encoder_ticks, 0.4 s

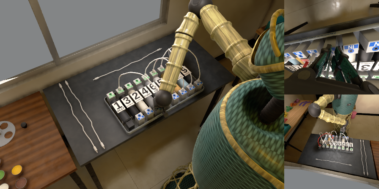R joints 98 33 43 134 -127 -77 159, 502 -172 113, 26 -29 -92, 76 66 1, 13. Torso joints 823. Base. Camera 138 497 1295, 34 -47 -82, -80 -61 2
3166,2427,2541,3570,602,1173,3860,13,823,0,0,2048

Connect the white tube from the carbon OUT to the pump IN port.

3169,2424,2539,3573,601,1171,3865,0,821,0,0,2048
